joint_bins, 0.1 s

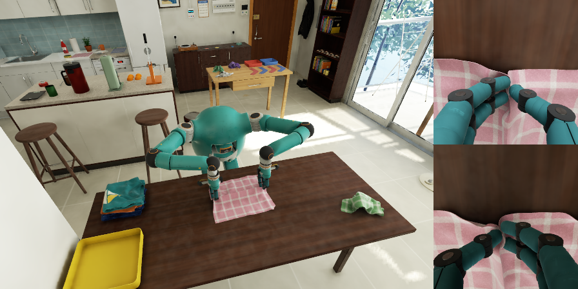R joints 118 64 -74 110 98 -90 -109, 486 -130 41, -1 -1 -100, -100 -4 1, 0, tips 0 -13 145, 12 2 146, -12 2 146. L joints 122 69 -79 114 -79 87 75, 473 150 44, -2 1 -100, 100 5 -2, 0, tips 0 13 146, 12 -3 146, -12 -4 148. Torso joints 313. Base. Camera 1296 -240 959, -81 14 -58, 20 98 -5

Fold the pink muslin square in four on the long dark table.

131 129 131 128 132 124 130 0 128 128 128 128 128 128 128 128 128 131 129 131 127 132 132 125 0 128 128 128 128 128 128 128 128 128 128 128 128 128
